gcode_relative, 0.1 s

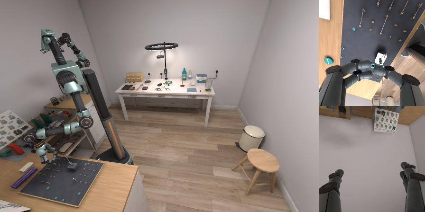R 103 -430 1647, 79 -46 -39, 52 85 5, 126, tips 0 -75 146, 12 74 147, -12 74 147. L 373 384 1010, -9 16 -98, -57 -82 -9, 3, tips 0 12 130, 12 -10 131, -12 -6 129. Base. Camera 83 1347 1785, -50 -68 -54, -78 62 -7

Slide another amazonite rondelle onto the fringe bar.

T2 G91 G1 X6.1 Y-1.0 Z-4.9 A1.0 B0.5 C-2.9 S0.0
